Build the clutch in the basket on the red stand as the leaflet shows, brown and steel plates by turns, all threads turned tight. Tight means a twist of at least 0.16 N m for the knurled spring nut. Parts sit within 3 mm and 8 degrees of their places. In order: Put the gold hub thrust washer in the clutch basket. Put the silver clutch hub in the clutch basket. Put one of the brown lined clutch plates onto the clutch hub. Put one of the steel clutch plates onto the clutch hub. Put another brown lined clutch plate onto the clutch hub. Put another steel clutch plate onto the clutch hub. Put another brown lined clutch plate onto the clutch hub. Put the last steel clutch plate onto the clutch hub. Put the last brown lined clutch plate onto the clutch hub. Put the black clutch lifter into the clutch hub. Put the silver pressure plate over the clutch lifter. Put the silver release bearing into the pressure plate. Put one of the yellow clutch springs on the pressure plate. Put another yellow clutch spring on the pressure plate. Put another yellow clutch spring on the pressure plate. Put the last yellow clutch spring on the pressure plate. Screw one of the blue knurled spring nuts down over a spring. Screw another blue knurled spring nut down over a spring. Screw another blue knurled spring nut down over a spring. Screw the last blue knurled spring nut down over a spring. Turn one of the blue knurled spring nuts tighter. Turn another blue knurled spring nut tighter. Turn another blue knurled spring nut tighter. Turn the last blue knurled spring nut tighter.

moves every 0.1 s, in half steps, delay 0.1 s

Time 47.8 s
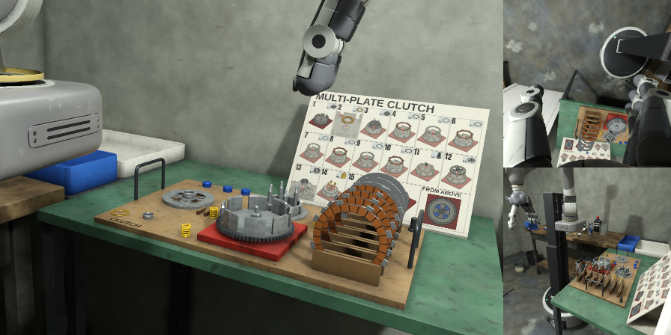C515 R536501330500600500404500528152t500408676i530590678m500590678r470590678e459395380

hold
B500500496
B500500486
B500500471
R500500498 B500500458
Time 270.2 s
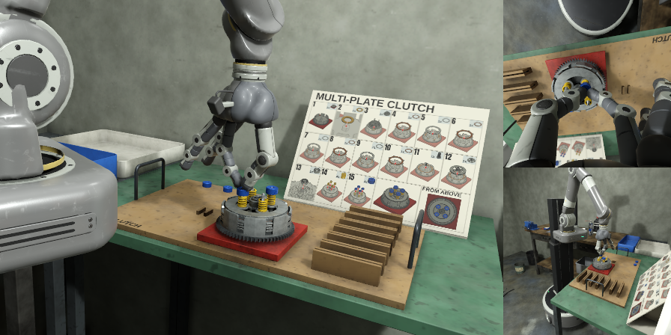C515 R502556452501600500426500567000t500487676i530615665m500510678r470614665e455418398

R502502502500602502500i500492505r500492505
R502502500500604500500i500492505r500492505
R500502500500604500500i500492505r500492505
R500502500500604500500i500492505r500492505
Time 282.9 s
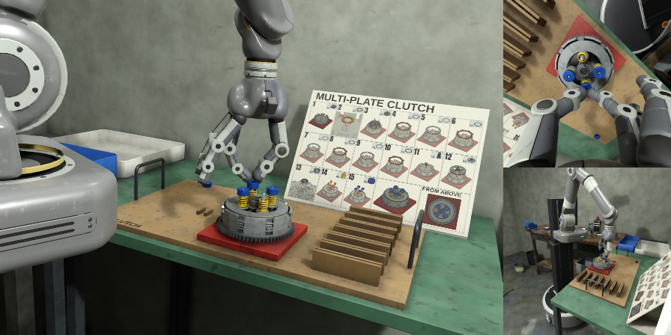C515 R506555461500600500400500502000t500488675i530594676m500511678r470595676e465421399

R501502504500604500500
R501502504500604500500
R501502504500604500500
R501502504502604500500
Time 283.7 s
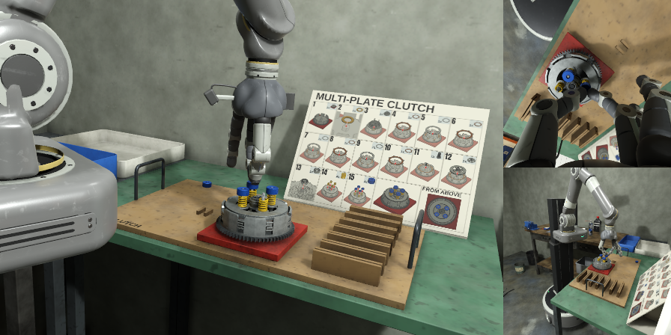C515 R507555461500600499501501600000t500487676i530594676m500510678r470595676e461421405

R500502502502604500500
R500502502502604500500
R502502502502606500500
R502502502502608500500
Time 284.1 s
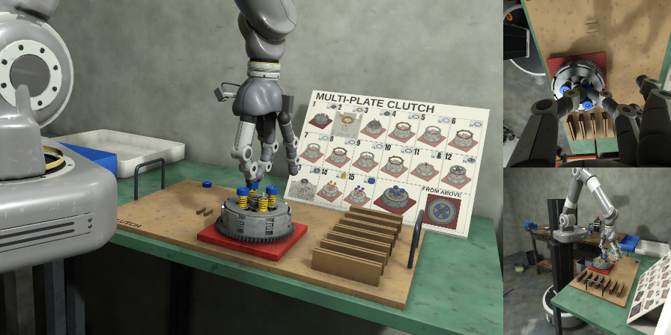C515 R508555461500600499572501569000t500487676i530594676m500510678r470595676e458421407

R500502502502608500500e480500517
R500502502500608500500
R500502502500608498500
R500500502502608498500
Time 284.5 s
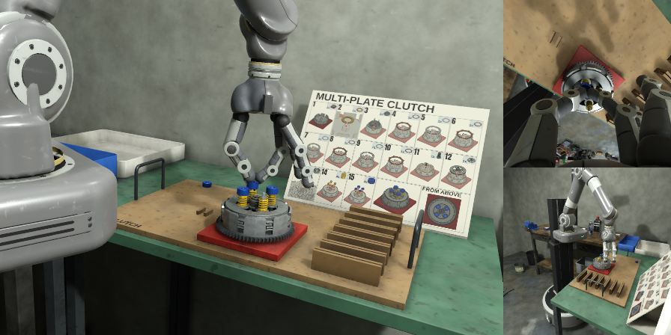C515 R508555460499600499600501505000t500487676i530594676m500510678r470595676e455421409

R500500502502608498500
R500502502502608500500
R500500502500608500500
R500500502500608500500
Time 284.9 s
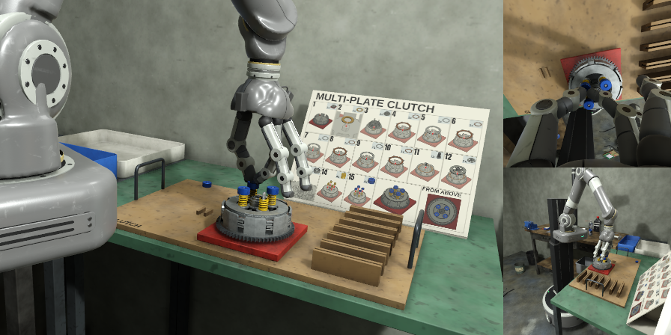C515 R507555460500600500564500423000t500487676i530594676m500510678r470595676e451421413

R498502502502608498500
R498502502502608498500
R498502502500608500500
R499500504500610500500
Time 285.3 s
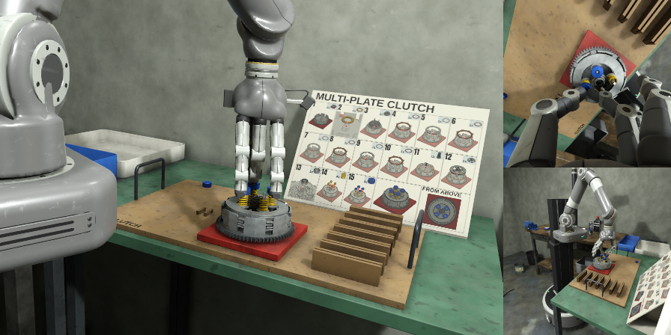C515 R507555460500600500498500400000t500487676i530594676m500510677r470595676e447422415

R499500504500612500500
R500502502502602500500
R500500502502560498500
R502500502500520498500
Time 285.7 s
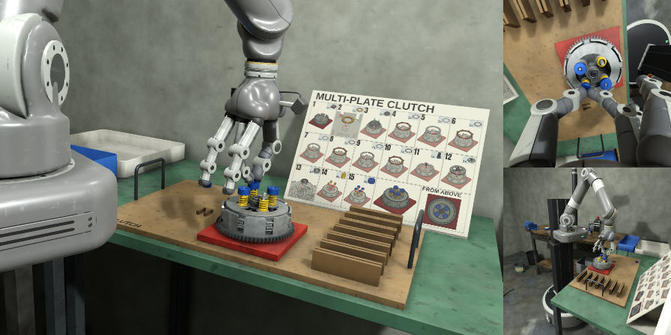C515 R506556460500600500430500429000t500487676i530594676m500510678r470595676e442424420

hold
hold
R502498500i500501500
R502498500500492500500t500505497i500509496m500491496r500509495
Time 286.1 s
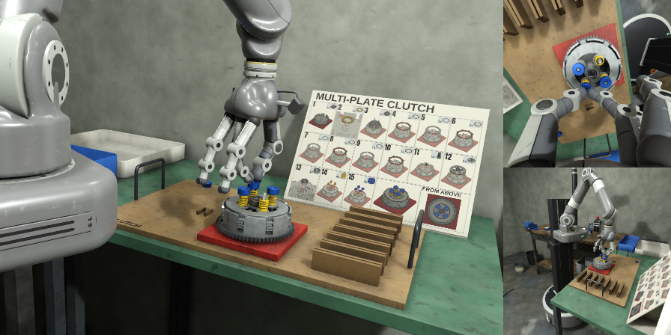C515 R506555460500600500427500431000t500488676i530594676m500510678r470595676e441424421

R504498499500452500500t500500499i500520489m500498499r500522487
R504498499500410500500t500497500i500523486m500503500r500522486
R504498499500394500500t500496501i500520486r500516489
R504498499500392500500i500513490m500503500r500513490
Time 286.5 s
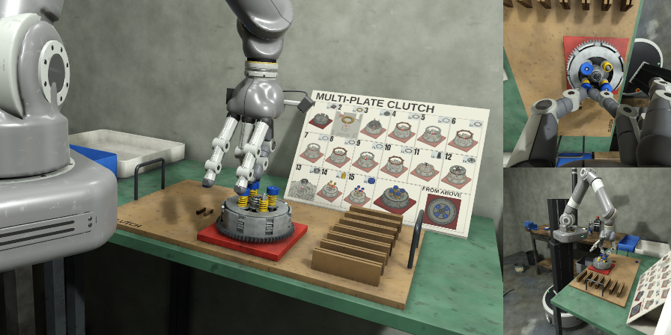C515 R507555460500600499465499406002t500487675i530615665m500512678r470615665e443423418

R502500500500392500500i500507494r500508494
R502500500500394502500t500499500m500501500r500505496
R502500502500394502500i500501499r500501499
R503500504500394500500i500502498m500499500
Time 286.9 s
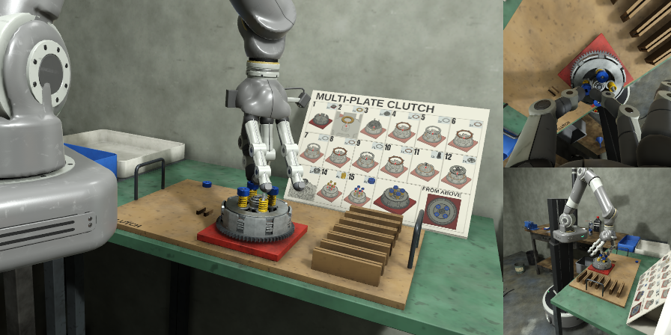C515 R507555460500600499545500411007t500484676i530623659m500514678r470624658e449421414

R502500502500394500500
R502500502500394500500
R502500502500394502500
R500500502500394502500
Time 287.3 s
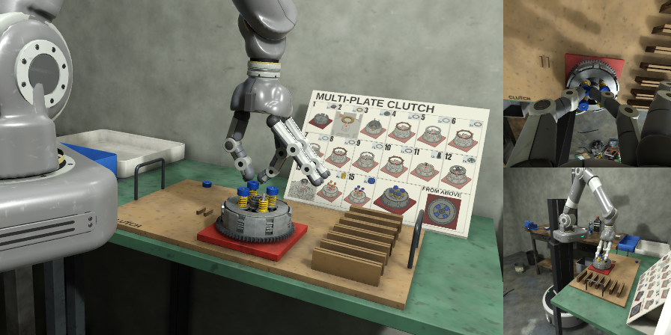C515 R508555461500600500596499472006t500484676i530623659m500513678r470625657e453421410

R498500502500394500500
R498500502500394500500
R498500502500392500500
R498500502500394500500
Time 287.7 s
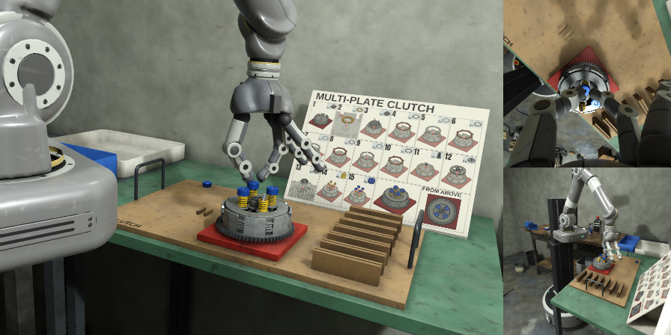C515 R508555461500600500586500551006t500484676i530623659m500513678r470625657e456421408

R498500502500394500500
R496500503500396500500
R498500500500398500500
R498500498500398500500
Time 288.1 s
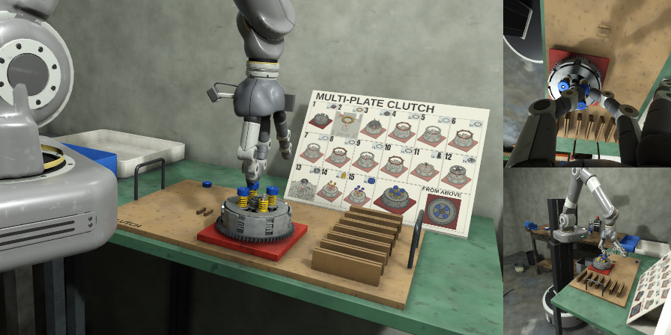C515 R507555462500600500522500597006t500484676i530623659m500513678r470625657e459420405

R496500499500398500500
R498500500500400500500
R498500500500400500500
R498500498498398500500e505502493
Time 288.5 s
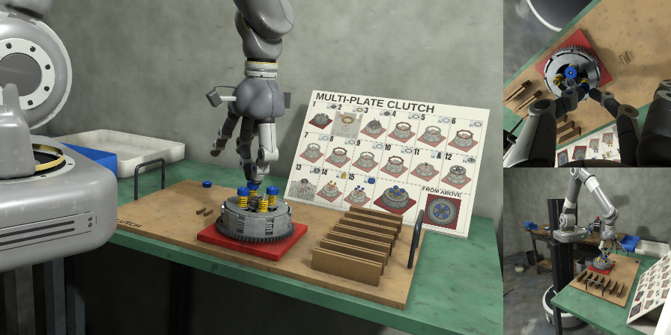C515 R507555462500600500439500579006t500484676i530623659m500513678r470625657e463420402

R497500496498398500500
R500500498500400500500
R499500496500400502500
R499500496500398500500
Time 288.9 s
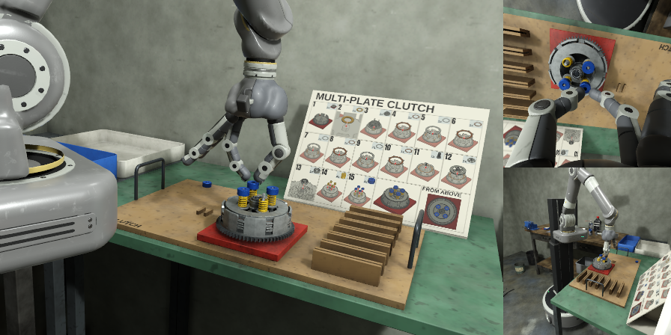C515 R506555461500600500401500514006t500484676i530623659m500513678r470625657e465421400

R500502498500398500500
R500502498500410500500
R502502498500446500500
hold
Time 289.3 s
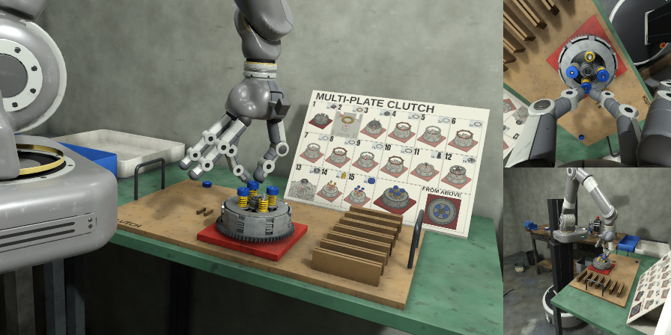C515 R506555460500600500411500455006t500484676i530623659m500513678r470625657e467421398

hold
hold
Rt500505500i500502498m500496500
hold
Rm500496500
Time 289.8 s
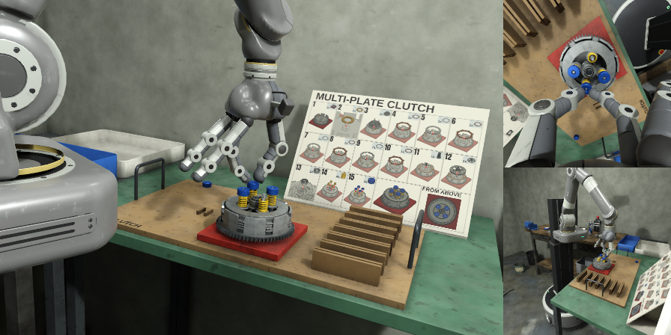C515 R506555460500600500412500452005t500485676i530623659m500513678r470625657e467421398

Rt500505500m500495500
Rt500503499i500502498m500495498r500499501
Rt500506497i500499501m500489495r500495505
Rt500509496i500495504m500485493r500493506
Rt500509496i500492506r500492506
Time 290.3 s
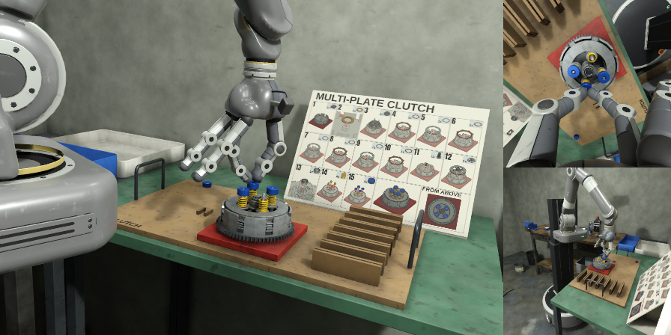C515 R506555460500600500412500453000t500489676i530621660m500511678r470624658e467421398

R500502500500510500500i500491507r500490507
R500502502500546500500i500492506r500493505
R500502502500584500500i500492505
R498502502500600500500
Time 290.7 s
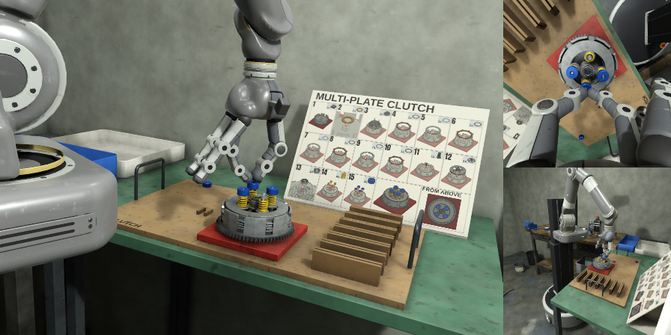C515 R506555460500600500406500466000t500489676i530613667m500511678r470608670e466421398

R499502504500604500500i500495503r500502499
R501502504500604500500i500493504m500485493
R501502504500604502500
R500502502500602502500
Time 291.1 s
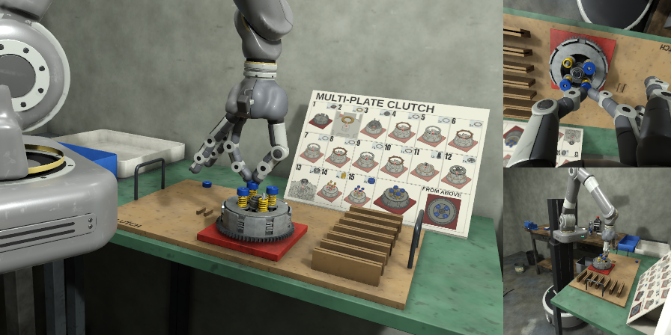C515 R507555461501600500409501542000t500488676i530605672m500511678r470607671e464421401

R500502502500602500500i500497502
R501502504500604500500
R501502504502602500500
R501502504502602500500i500500499
